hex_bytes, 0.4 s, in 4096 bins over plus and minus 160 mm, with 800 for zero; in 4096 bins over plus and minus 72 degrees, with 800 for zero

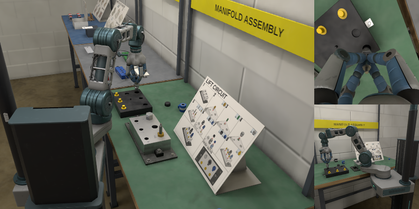R -106 683 1496, 0 100 0, 84 0 54, 10, tips 0 -15 156, 15 0 157, 0 14 157, -14 0 157. Base. Camera 1701, 0 49 87, 100 -1 0

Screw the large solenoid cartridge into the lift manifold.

47E6CC6B18077FF4ECFFF800800800800800800800800800800800800800800800
